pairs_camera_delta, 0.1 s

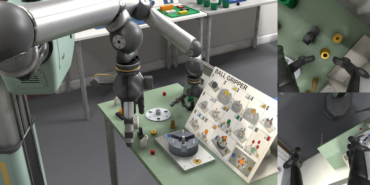R -19 79 936, 4 89 46, 5 -46 88, 126, tips 0 -75 145, 23 74 147, 0 74 147, -23 74 147. L 253 86 1688, 4 89 46, 79 25 -56, 43, tips 0 32 129, 23 -102 129, 0 -29 131, -23 -102 129. Base. Camera 897, -4 -89 -46

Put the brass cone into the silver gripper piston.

R: index index_x=+0 index_y=+0 index_z=+0 | L: position x=+0 y=+4 z=+2 rotation rx=+0.1 ry=-0.1 rz=-0.1 thumb thumb_x=+0 thumb_y=+0 thumb_z=+1 middle middle_x=+0 middle_y=+0 middle_z=+0 ring ring_x=+0 ring_y=+0 ring_z=+0 | base forward=+0 left=+0 turn_left=+0.0
